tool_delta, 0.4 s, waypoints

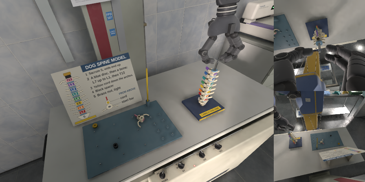R 320 324 515, 8 98 -16, 99 -5 13, 34, tips 0 -29 158, 15 27 160, -15 27 160. Base. Camera 616, -6 67 74, 100 9 0

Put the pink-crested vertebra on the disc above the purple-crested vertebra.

R491503449500500500499t500500500i500500500m500500500 B500500500
